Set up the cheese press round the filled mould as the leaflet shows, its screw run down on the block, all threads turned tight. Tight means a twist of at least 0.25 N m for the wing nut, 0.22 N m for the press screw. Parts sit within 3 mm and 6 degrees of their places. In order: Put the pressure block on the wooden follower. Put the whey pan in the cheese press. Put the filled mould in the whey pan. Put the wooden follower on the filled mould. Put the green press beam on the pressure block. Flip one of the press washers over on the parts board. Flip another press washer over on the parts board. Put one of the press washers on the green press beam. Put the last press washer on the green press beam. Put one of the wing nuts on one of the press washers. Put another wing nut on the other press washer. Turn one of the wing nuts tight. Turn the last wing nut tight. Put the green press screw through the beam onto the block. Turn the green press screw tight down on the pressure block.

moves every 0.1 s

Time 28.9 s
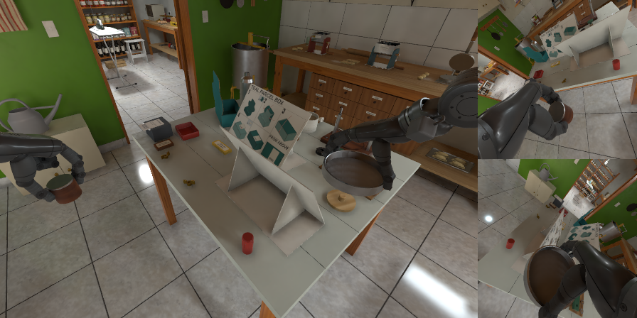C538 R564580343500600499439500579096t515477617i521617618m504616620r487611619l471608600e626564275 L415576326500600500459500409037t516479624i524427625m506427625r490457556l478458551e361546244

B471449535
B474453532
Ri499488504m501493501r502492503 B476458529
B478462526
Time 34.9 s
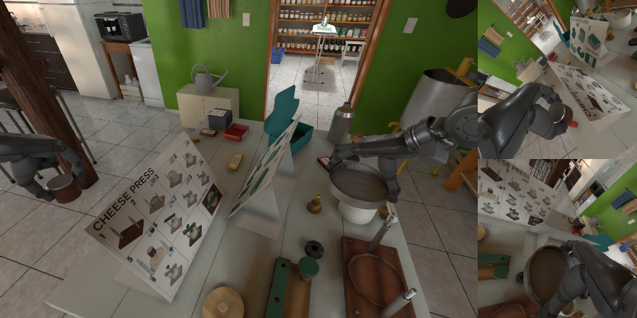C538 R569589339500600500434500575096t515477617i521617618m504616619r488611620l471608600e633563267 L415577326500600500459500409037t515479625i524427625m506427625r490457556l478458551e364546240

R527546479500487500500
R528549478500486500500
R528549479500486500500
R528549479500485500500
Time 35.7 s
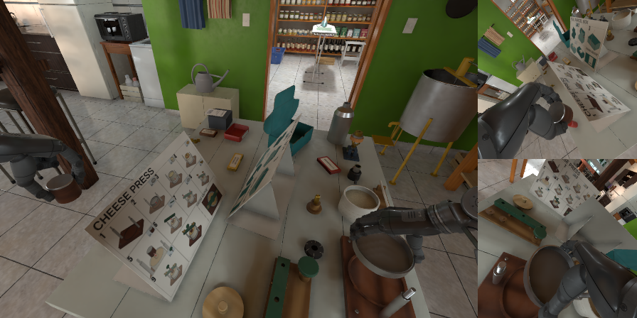C538 R590630323499600500410499543096t515477617i521617618m504616619r488611620l471608600e637552248 L415577326500600500459500409037t515479625i524427625m506427625r490457556l478458551e364546240

R519554486500486499500
R514551489500488499500
R508541493500492499500
R503529497500495500500
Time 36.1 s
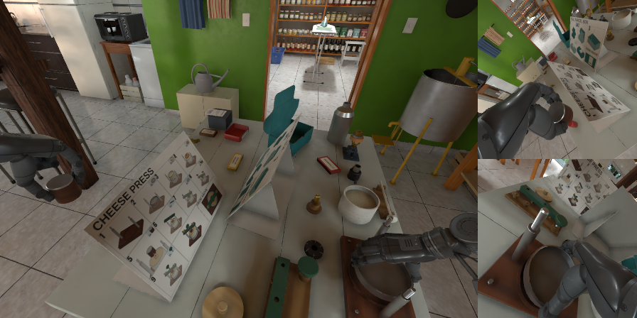C538 R595649319500600500404500529096t515477617i521617618m504616619r488611620l471608600e636559252 L415577326500600500459500409037t515479625i524427625m506427625r490457556l478458551e364546240

R500514499
hold
hold
hold
hold
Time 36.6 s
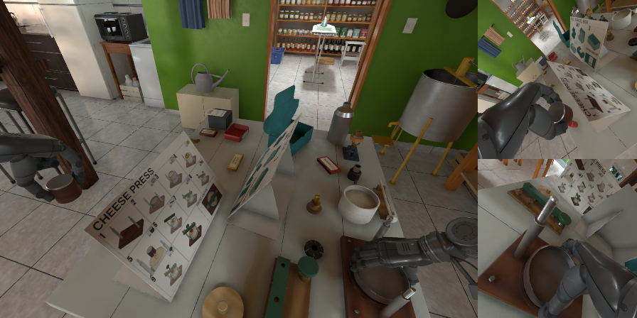C538 R595652318500600500404500528096t515477617i521617618m504616619r488611620l471608600e636561253 L415577326500600500459500409037t515479625i524427625m506427625r490457556l478458551e364546240

R500499501
R499498502
hold
hold
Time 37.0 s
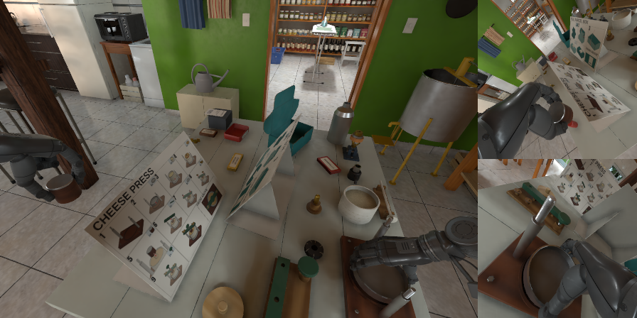C538 R595652319500600500404500528096t515477617i521617618m504616619r488611620l471608600e636561254 L415577326500600500459500409037t515479625i524427625m506427625r490457556l478458551e364546240

hold
R500500500
R500501501t499519506m500494502r501492502
R499503502501500499500
R499504502
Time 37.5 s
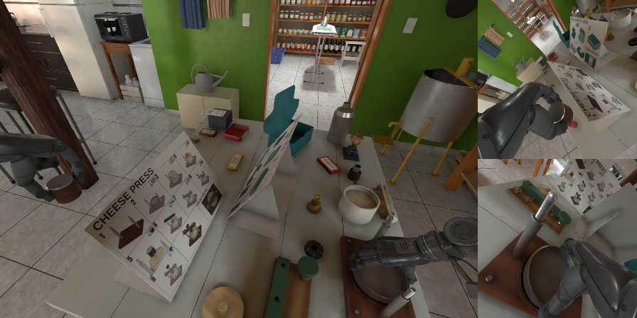C538 R595653319500600501404500528096t515477617i521617618m504616620r488611620l471608600e636562254 L415577326500600500459500409037t515479625i524427625m506427625r490457556l478458551e364546240

R499505501
R500505500
R500505500
R500504500
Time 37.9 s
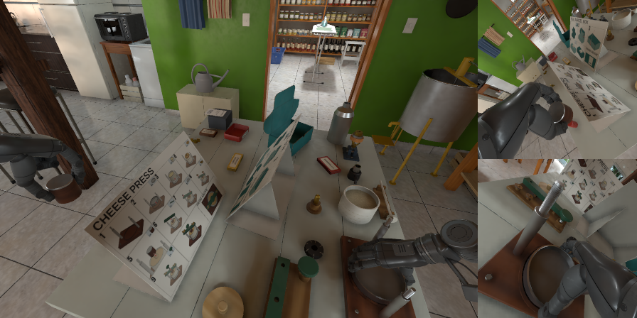C538 R595655320500600501404500528096t516477617i521617618m504616620r488611620l471608600e636563255 L415577326500600500459500409037t515479625i524427625m506427625r490457556l478458551e364546240

R499502500
hold
hold
R500501500t500511504i499494502m500497500r501496501
Rt501500500i501500500m501500500r501500500
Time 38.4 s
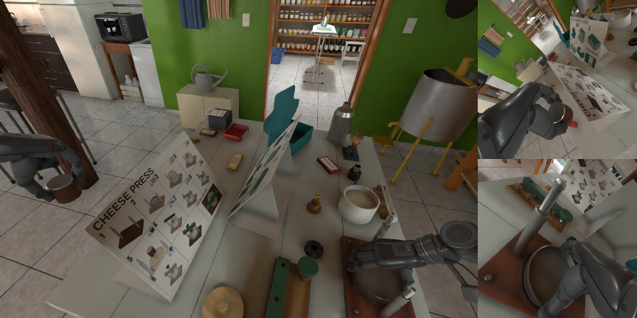C538 R595656320500600501404500528096t516477617i521617617m504616620r488611620l471608600e636564255 L415577326500600500459500409037t515479625i524427625m506427625r490457556l478458551e364546240

Rt497499499i500501499m500501499r500501499l500501499
Rt499498499i500501499m500501499r500501499l500502498
Rt501497499i500501499m500502499r500502499l500503498
Rt500497498i500502498m500503498r500502499l500503498
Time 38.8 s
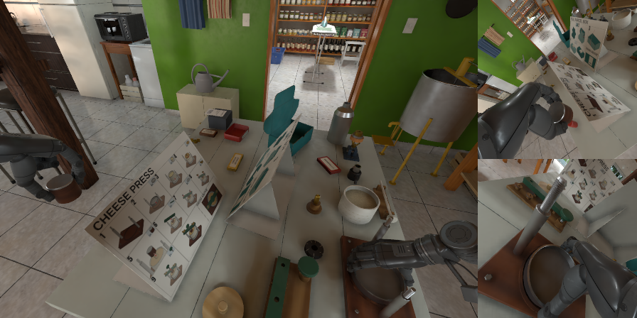C538 R595656320500600501404500528096t516474616i521620616m504619618r487613618l471610598e636564255 L415577326500600500459500409037t515479625i524427625m506427625r490457556l478458551e364546240

Rt499495496i500505496m500505496r500509493l500508493
Rt495497497r500510493l500509492
Rt499498498i500502499
Rr500504497
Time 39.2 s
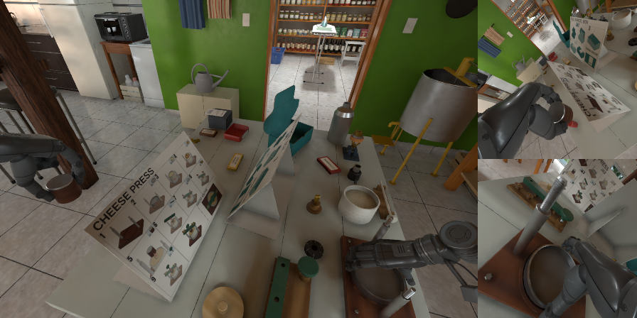C538 R595656320500600501404500528096t513470613i521624612m504623614r487623612l471618591e636564255 L415577326500600500459500409037t515479625i524427625m506427625r490457556l478458551e364546240

Rt502500500
Rr500500499
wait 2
R500490500499500500500
R500479500t500503501i500496502m500497502r500498502l501497503
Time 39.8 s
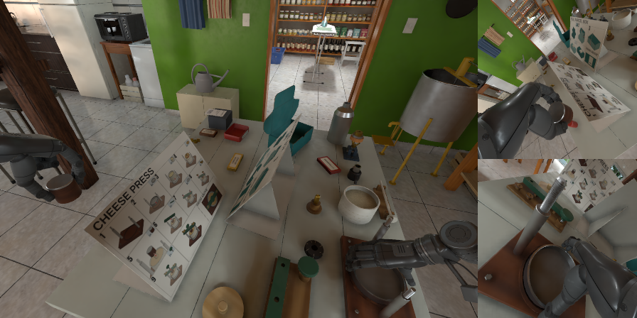C538 R595655319500600500404500528096t515470613i521623613m504623614r487624610l471620590e636563255 L415577326500600500459500409037t515479625i524427625m506427625r490457556l478458551e364546240

R500466502500503501500i500498501m500499500r500497503
R500457505500507501500t500509505i500495503m500497501
R503448516500512500500t500502501i500499501m500499501
R505447529499515500500t500503501i500498501m500498501
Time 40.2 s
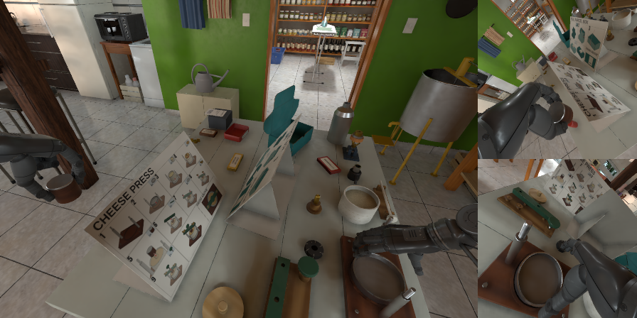C538 R596639322500600500407500536096t515476616i521619615m504621615r488621613l472617592e637556250 L415577326500600500459500409037t515479625i524427625m506427625r490457556l478458551e364546240

R509456545500518500500t500496497i500501500m500500501
R511472557500519500500t500502501i500499501m500499501
R513488564500519500500t500498500i500501500m500500501
R513499567500519500500e487532542
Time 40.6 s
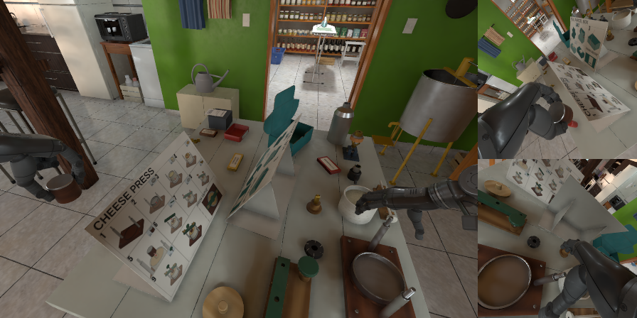C538 R600626343500600500419500559096t515476616i521619616m504620617r487621613l472617593e635562258 L415577326500600500459500409037t515479625i524427625m506427625r490457556l478458551e364546240

R513506567500519500500e482530547
R512510567501518499500e478525549
R511516563500517499500
R511519557501515499500
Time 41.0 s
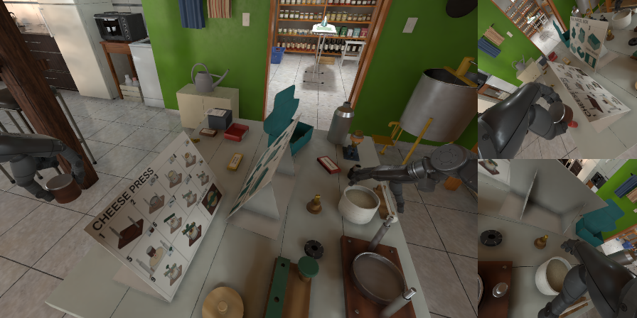C538 R605629370499600499437500577096t515474615i521620615m504620617r487621613l472617593e626573277 L415576326500600500459500409037t515479625i524427625m506427625r490457556l478458551e364546240

R508523540501512499500
R505523524501508499500
R502515510
hold
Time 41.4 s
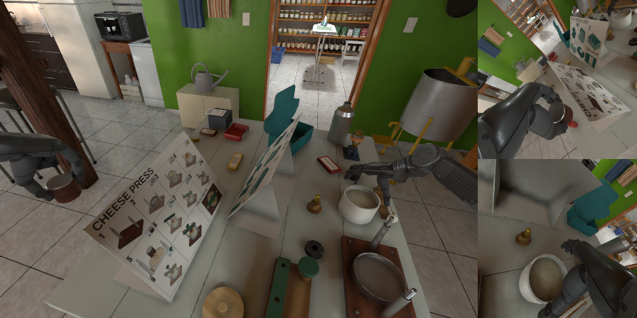C538 R607638381499600499447500585096t515474615i521620615m504620617r487621613l472617593e618578287 L415576326500600500459500409037t515479625i524427625m506427625r490457556l478458551e364546240

hold
hold
hold
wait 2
R501500498
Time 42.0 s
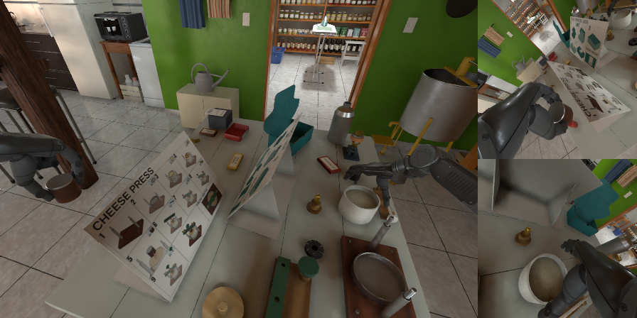C538 R608638381500600500446500584096t515474615i521620615m504620617r487621613l472617593e618579287 L415576326500600500459500409037t515479625i524427625m506427625r490457556l478458551e364546240

hold
hold
hold
R501505501
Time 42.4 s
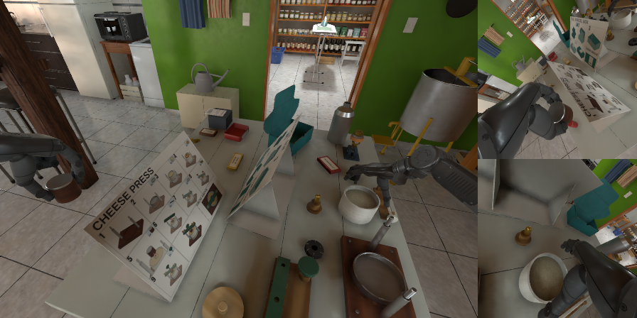C538 R608638381500600500446500584096t515474615i521620615m504620617r487621613l472617593e618579286 L415576326500600500459500409037t515479625i524427625m506427625r490457556l478458551e364546240

R502513502501500499500
R501520502
R501521500
R500520500
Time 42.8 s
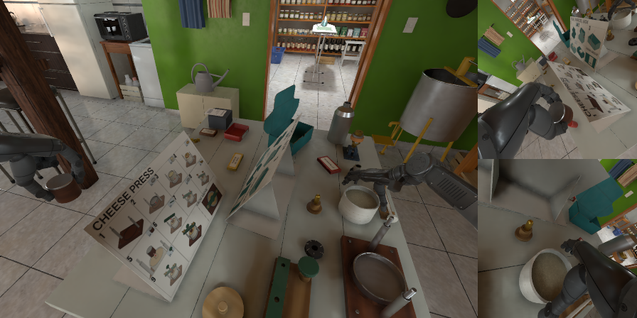C538 R609646382501600500446500584096t515474615i521620615m504620617r487621613l472617593e616582288 L415576326500600500459500409037t515479625i524427625m506427625r490457556l478458551e364546240

R500517499
R499510500
hold
hold
Rt500503501i500497502m500497502r500497502l500497503
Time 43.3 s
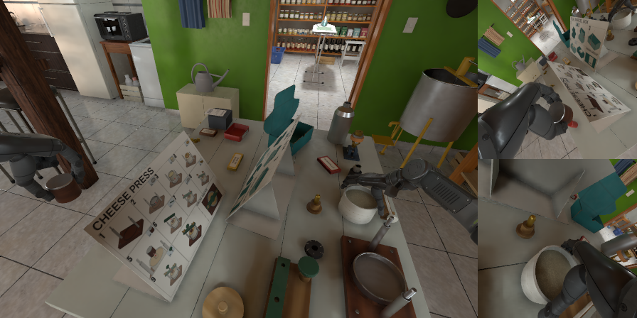C538 R608650382500600500446500584096t515474615i521620615m504620617r487621613l472617593e614584289 L415576326500600500459500409037t515479625i524427625m506427625r490457556l478458551e364546240

Rt500509505i500491506m500491506r500491506l500492507
Rt500512507i500488508m500488508r500488508l500488509
Ri500487507m500487506r500488506l500490507
Rt501504501i499496501m500501498r500497501l500498501
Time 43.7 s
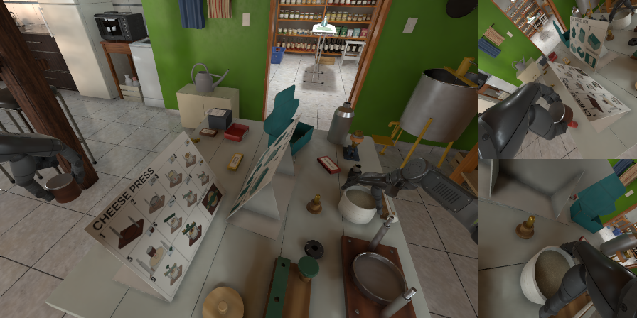C538 R609650382500600501446500584096t514477619i522616620m504609624r488608621l472605602e614584289 L415576326500600500459500409037t515479625i524427625m506427625r490457556l478458551e364546240

Rt502503500i499495501m500505496
Ri499497500
Rt501505502i500491504m500496502r500498501l500499501
Rt500509503i500491504m500494503r500495502l500496503
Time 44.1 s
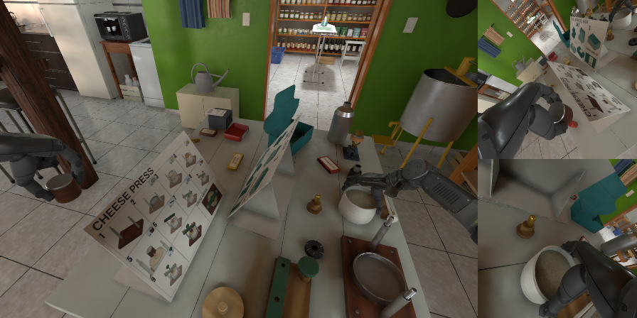C538 R608650382500600501446500584096t515481619i521613620m504611622r487609620l472607601e614584289 L415576326500600500459500409037t515479625i524427625m506427625r490457556l478458551e364546240

Rt500509503i500490504m500494503
R500499499t500509503i499489504
R500498499t501509503i499488505m500496501
Rt501510503
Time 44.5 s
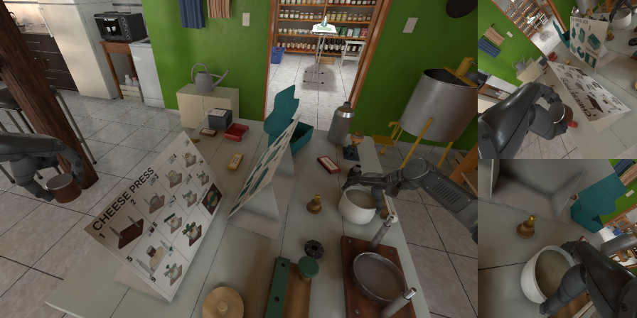C538 R609650382501600500446500584096t515484620i521615620m504610623r487605622l472603603e614584289 L415576326500600500459500409037t515479625i524427625m506427625r490457556l478458551e364546240

R500497499t501511503i499486505m500495501
Ri499483506m500494501r500499500
R499497500t500511502i499482506r500497501
Rt499513503m500493501r500496501
hold
Rt498515503i499482506m501492501
hold
Rt498517503i500481506
Rt497518503m500491501
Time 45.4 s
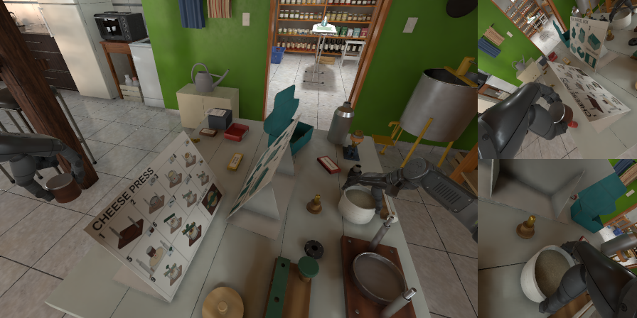C538 R608650382501600500446500584096t516485621i521614620m504610623r487604622l472603603e615584288 L415576326500600500459500409037t515479625i524427625m506427625r490457556l478458551e364546240

R500492499t497519503i499480506r501496501
R500484499500500501500
R500472499t498521504i499479507m501490502
R500460499
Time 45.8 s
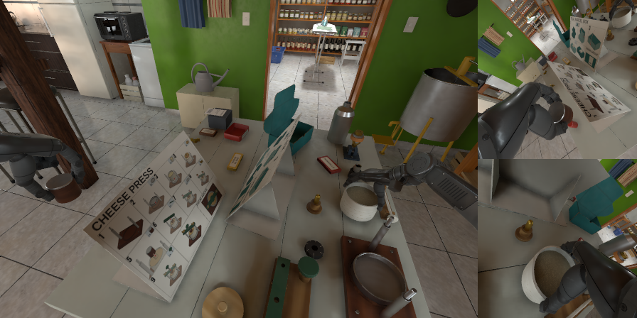C538 R608645382500600500446500584096t516485621i522613620m504610624r487604622l472603603e616582287 L415576326500600500459500409037t515479625i524427625m506427625r490457556l478458551e364546239

R500449499e511478495
R500445499e510476496
R499445499e508478497
R499448498e506482499
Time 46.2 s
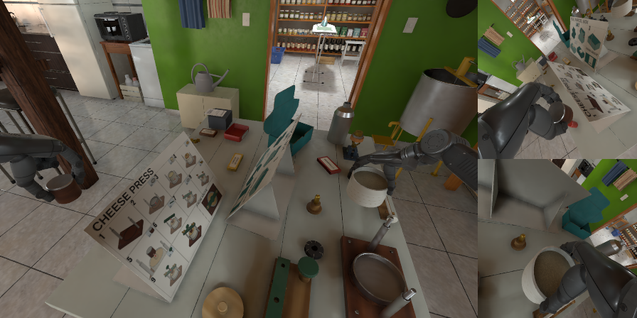C538 R609624382500600500446500584096t515485621i522613621m504609624r487604622l472603603e620574286 L415577326500600500459500409037t515479625i524427625m506427625r490457556l478458551e364546240

R499454499e504484499
R499464499
R499477499
R500487499
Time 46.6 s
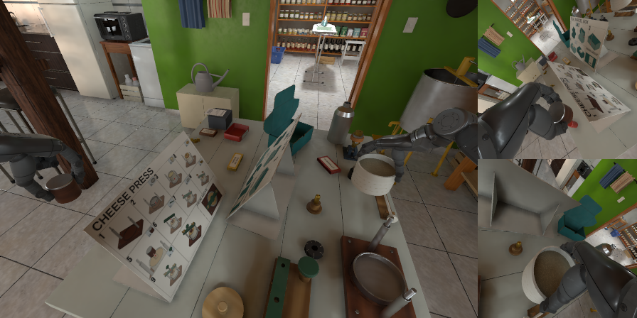C538 R609612382500600500446500584096t515485621i522614621m504610624r487604622l472603603e621569286 L415577326500600500459500409037t515479625i524427625m506427625r490457556l478458551e364546240

hold
Rt498520503i497479506m501489501r501495501
hold
hold
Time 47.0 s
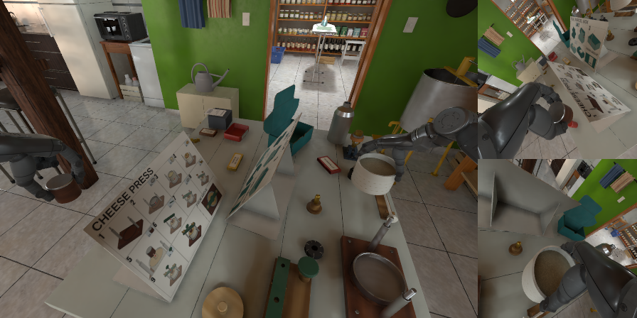C538 R609612382500600500446500584096t516486622i522614620m504610624r487605622l472603603e621569286 L415576326500600500459500409037t515479625i524427625m506427625r490457556l478458551e364546239

hold
R498496498t497518502m501487501r501493502
R498495498
R498495498
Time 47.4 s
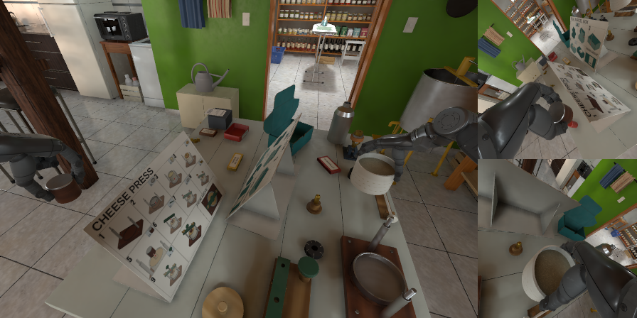C538 R608612382500600500446500584096t517487622i521616619m503612623r487606622l472603603e621569286 L415576326500600500459500409037t515479625i524427625m506427625r490457556l478458551e364546239

Rt495516502i498478507
Rt495513502i498480507m502489502r502494502
Rt496507501i498484506m502491502r502495501
Rt497502499i498487505m502493501r501497501 B500500499
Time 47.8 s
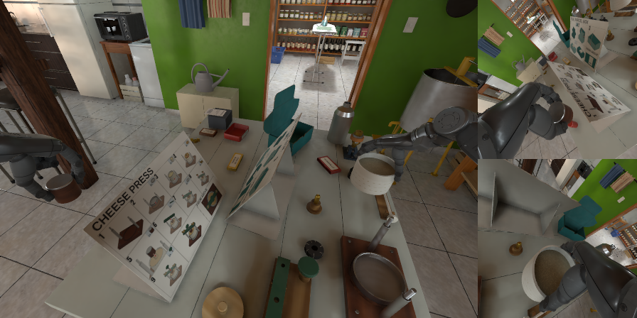C538 R608612382500600500446500584096t516485622i521616620m504611624r487606622l472603603e621569286 L415577326500600500459500409037t515479625i524427625m506427625r490457556l478458551e364546239

Rt497509501i498480507m501489502r501495501 B496501491
Rt497519503i498476507m501487502r501494501 B488502476
Rt498521504m501489501r501496501 B479504459
Rt498522504i499479506 B472506444
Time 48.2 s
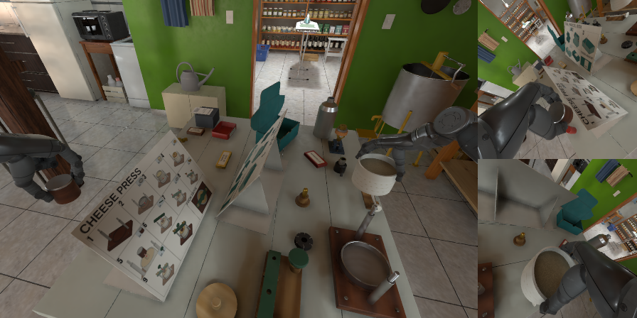C538 R608612381500600500446500584096t515484621i521612621m504609624r488604623l472603603e621568287 L415577325500600500459500409037t515479625i524427625m506427625r490457556l478458551e364546236

Rt499522504i499480505 B468508434
B465509429
R497497500 B466508429
B469507436
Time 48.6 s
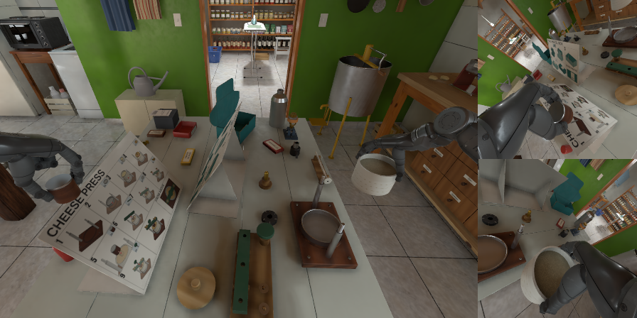C538 R608611382500600500446499584096t515484621i522611621m504609624r488604623l472603603e620569291 L414576326500600500459500409037t515479625i524427625m506427625r490457556l478458551e363546239

B473506444
B480505458
B489503476
hold
